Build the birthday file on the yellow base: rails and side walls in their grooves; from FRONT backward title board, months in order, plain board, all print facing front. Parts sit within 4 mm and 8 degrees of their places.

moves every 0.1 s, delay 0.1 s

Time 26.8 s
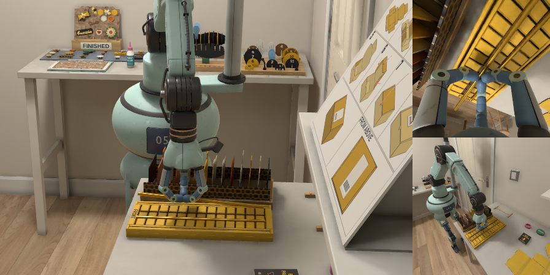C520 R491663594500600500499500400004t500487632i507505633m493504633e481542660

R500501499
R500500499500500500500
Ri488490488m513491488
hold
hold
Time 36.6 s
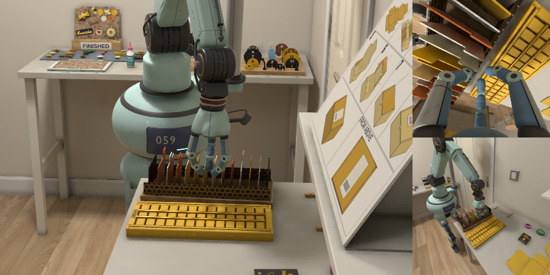C520 R504653615495600501491500400018t500483647i515508646m485508647e489528673

R499520500
R499519500
R499516500
R499512500
hold
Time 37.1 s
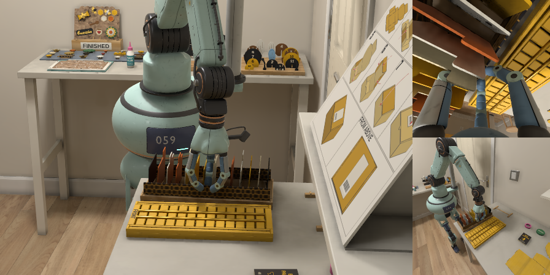C520 R504662615495600501491500400018t500483647i515508646m485508647e490532669

hold
R500500500
hold
Rt500505500i496498500m504498500
hold
Rt500506500i496498500m504498500
Rt500505500i496498500m505498500
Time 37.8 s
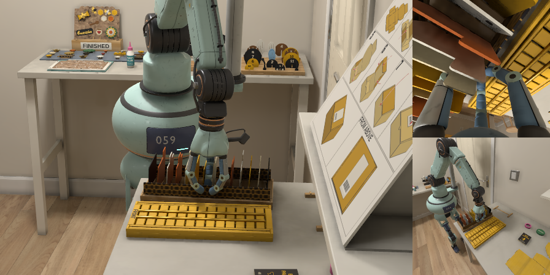C520 R504663615495600500491500400013t500487647i513507647m487507647e490533668

Rt500505500i496498500m504498500
Rt500500499i495497500m505497500
Ri500500499m505496499
Rt500500499i501500499m506496499
Rt500508497i493495495m507495495
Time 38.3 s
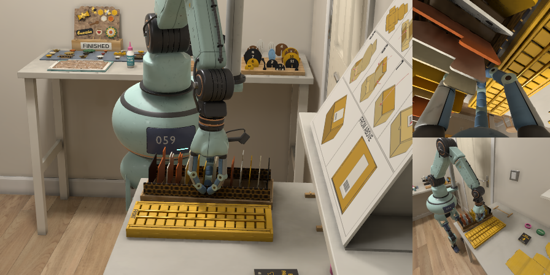C520 R504663615495600500491500400005t500488647i509506647m493505647e490533668

Rt500515494i485491491m513492490
Rt500519490i479487486m519488484
Ri481488487
R500497500
R501490500m518488486
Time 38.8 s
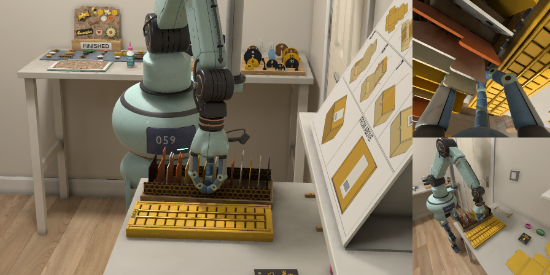C520 R504663615495600500491500400000t500491647i506504645m495504646e490533668

R500485493
R499484480500499500500
R497489467
R496495457500498500500
R495499453
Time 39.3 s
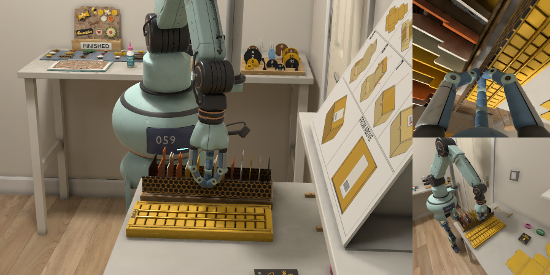C520 R503656608495600500491500400000t500491647i506504645m495504646e489533668

R495500451499498500500
R495500452
R496500453499499500500
R496501460499499500500
R497503473499499500500
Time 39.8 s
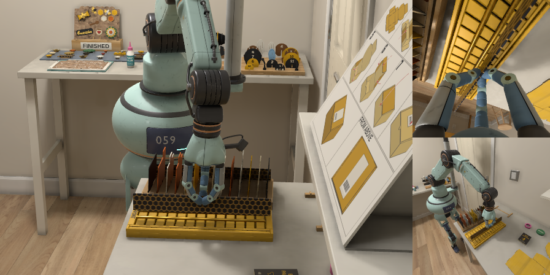C520 R501656582495600500494500400000t500491647i506504645m495504646e488550656

R499503486
hold
hold
R500500500
hold
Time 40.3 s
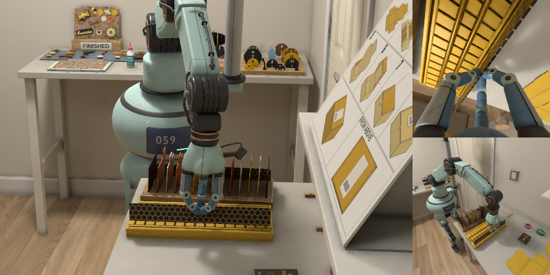C520 R501657574495600500495499400000t500491647i506504645m495504646e488558652

R500502500501500500500
R500506500503500499500
R500510499503500498500
R500510499
R500509500
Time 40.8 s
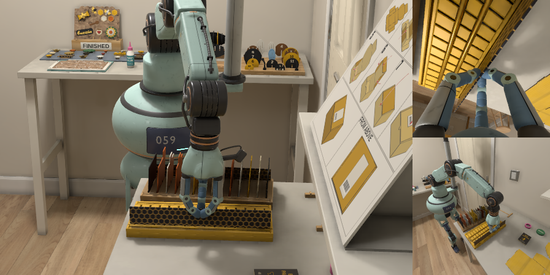C520 R501660574496600503495503400000t500491647i506504645m495504646e487562651

R500508500
R500506500
R500503500
R500501500
hold
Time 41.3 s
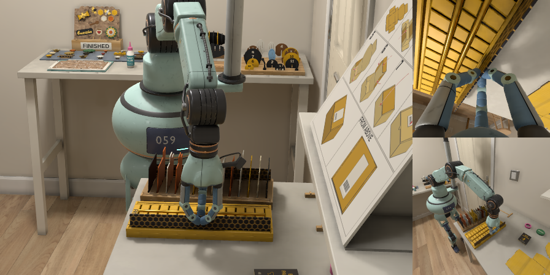C520 R501663574496600503495503400000t500491647i506504645m495504646e487564650

hold
Rt500510495i490493493m510493493
Rt500501500i499499500m501499500
Rt500498500i502501500m498501500
Rt500496500i503502500m497502500
Rt500493499i506503500m493504500
Rt500493499i506503501m493503500
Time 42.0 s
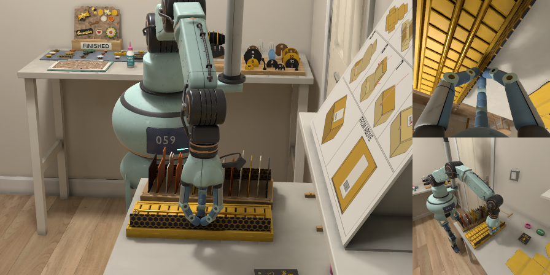C520 R501663574496600503495503400006t500487647i508506646m492506646e487564650

Rt500496500i505502501m494502500
Rt500499500i503501501
R500496500
R501486499i502500500
R501473500501499500500
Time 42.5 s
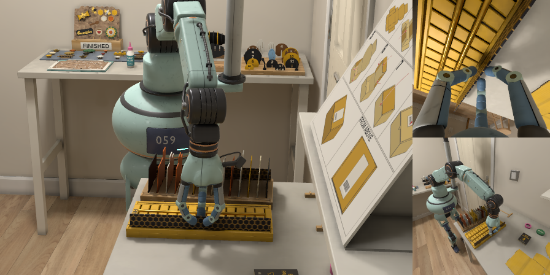C520 R501661574496600503495503400018t500482647i514508647m485509646e487562650

R502460502501496500500
R502457508500489500500
R503465517500479500500
R503479523501472499500
R503490527502468499500
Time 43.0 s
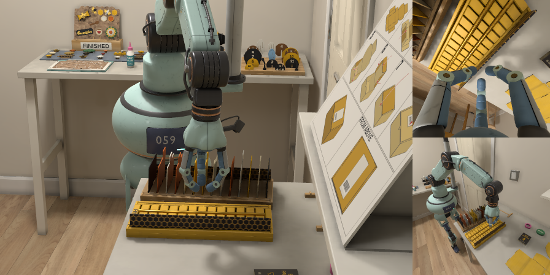C520 R502643579496600502518503402019t500482647i515508646m485509646e487550656

R503498528502467500500
R503500528502466500500
R503500527502467499500
R503500528501466499500
R503500529501466499500
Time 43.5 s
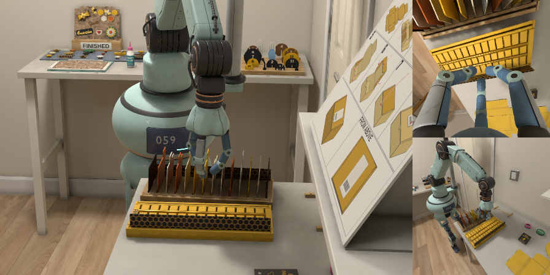C520 R503642595496600502577504436019t500482647i515508646m485509646e487534667

R503500528502466500500
R503500528502466500500
R503500528502466499500
R503500528502467499500
R503500528502466500500
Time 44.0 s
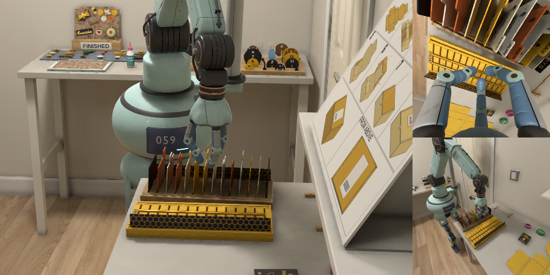C520 R504642609496600501599505488019t500482647i515508646m485509646e487526674

R503499528501466500500
R503500528501467500500
R503500529502466500500
R503500528502466500500
R503500527502466499500
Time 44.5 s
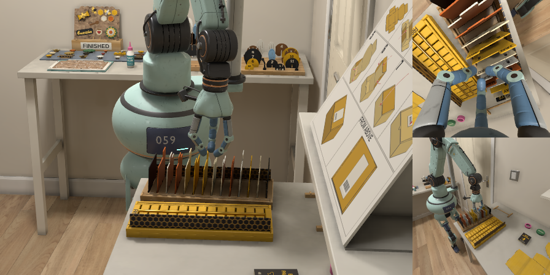C520 R506642625495600500587504549019t500482647i515508646m485509646e487519682

R503500528502466500500
R502500528502467500500
R502500528502466500500
R503500527502468500500
R503500524502471500500
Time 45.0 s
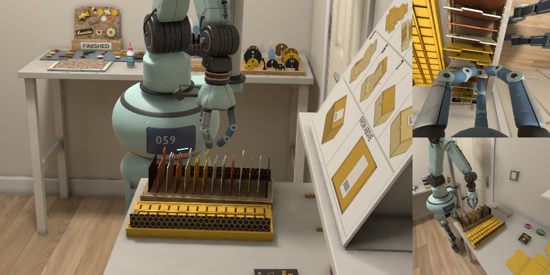C520 R507642640495600500540502592019t500482647i515508646m485509646e487513691

R502500520501476500500
R501503513501485500500
R500503507501492500500
R500502502
R500500500500499500500
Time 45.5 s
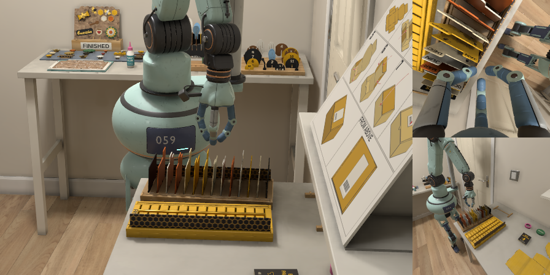C520 R507643648494600500509500600019t500482647i515508646m485509646e487511695

R500500500
hold
R501503500
R501509500
R500515499
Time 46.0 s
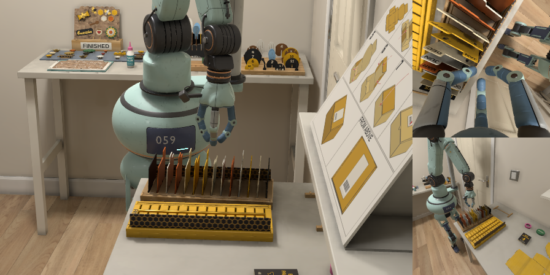C520 R507644648494600500509501600019t500482647i515508646m485509646e487511695

R499519500
R499520500
R499521500
R498521500
R498520500
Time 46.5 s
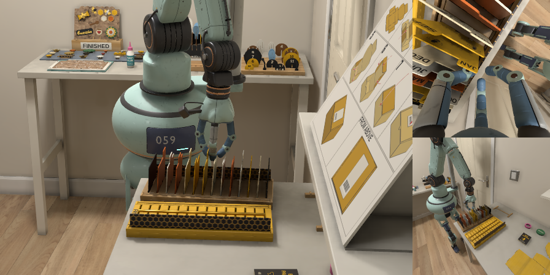C520 R507654648494600500509500600019t500482647i515508646m485509646e490516688

R499519500
R499517500
R499512500
hold
hold
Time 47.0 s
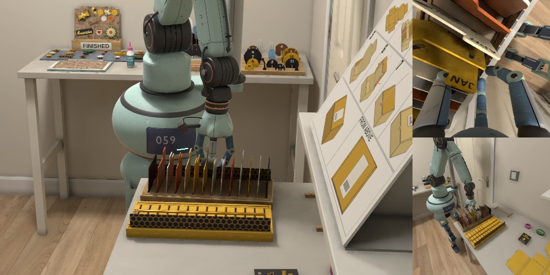C520 R506663648494600500509500600019t500482647i515508646m485509646e492521681

hold
hold
R500500500t500505500i496498500m504498500
hold
Rt500505500i496498500m504498500
Rt500505500i495498500m504497500
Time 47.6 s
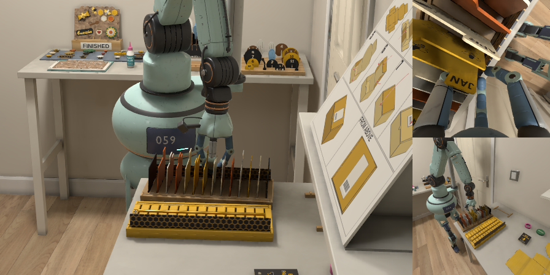C520 R506663648495600500509500600012t500486647i512507647m488507646e493521681

Rt500505500i496498500m504497500
Rt500505500i495497500m504497500
Rt500500499i495497500m500500499
Rt500499499i495496499m499500499
Rt500506497i495496497m505496497
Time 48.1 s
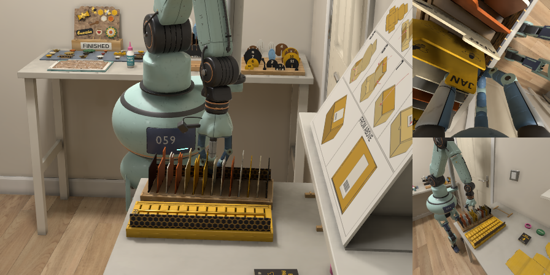C520 R506663648495600500509500600005t500489647i508505648m491506647e492521681

Rt500513495i489493492m513492493
Rt500519491i483489486m520488488
Rt500519490i481487485m520488487
R500496500m518488487
R501489501
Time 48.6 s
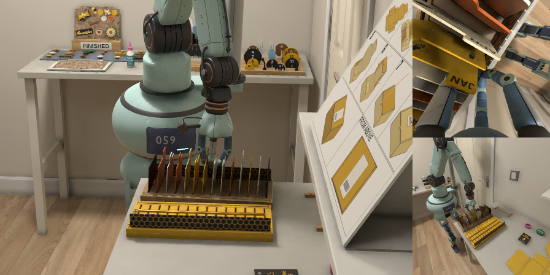C520 R506663648495600500509500600000t500491647i506505646m494505646e493521681

R501477501
R502465500
R503455500
R503450500
R502451496
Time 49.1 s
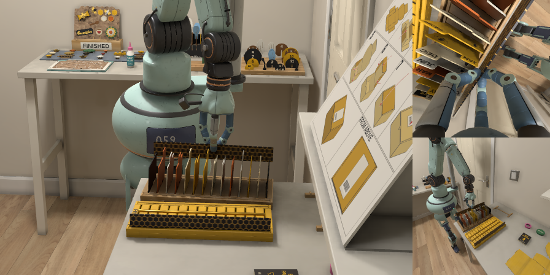C520 R507645648495600500509501600000t500491647i505505646m494505646e488513692

R501453489
R498464476501499501500
R494482461
R492496450500498500500
R491501448i483487486m518487486
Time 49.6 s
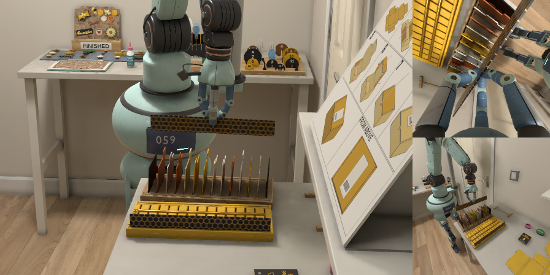C520 R506627635494600500508500600000t500491647i505505646m494505646e484508699

R491504449499498500500i481488485m518488486
R492512452
R493524457499499500500
R495537469499499500500
R496546480
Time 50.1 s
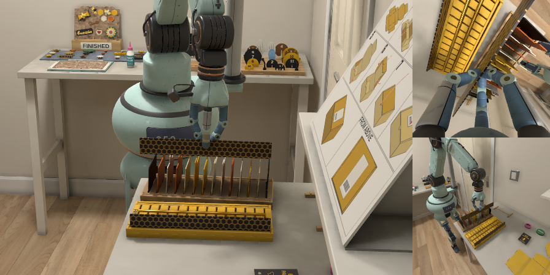C520 R503634609494600500505500600000t500491647i505505646m494505646e486520680

R499549492
R500544499
R500533501
R500520500
hold
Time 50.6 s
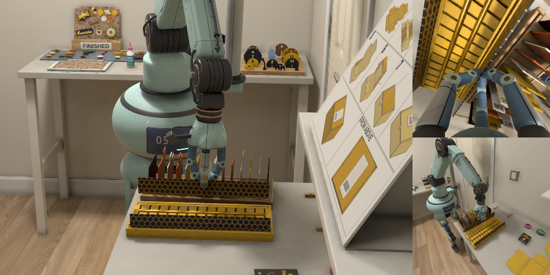C520 R502657606494600500505501600000t500491647i505505646m494505646e489534667

hold
hold
hold
R500505500499499500500
R500510501498499499500
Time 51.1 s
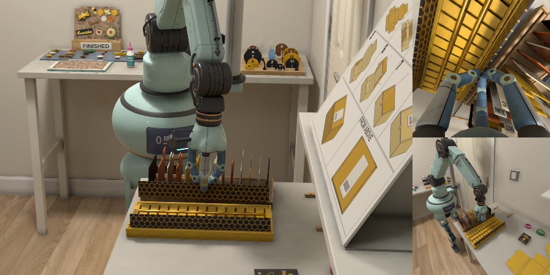C520 R502658606494600499504502600000t500491647i505505646m494505646e489534667

R500511501
R500509500
R500508500
R500508500
R500505500
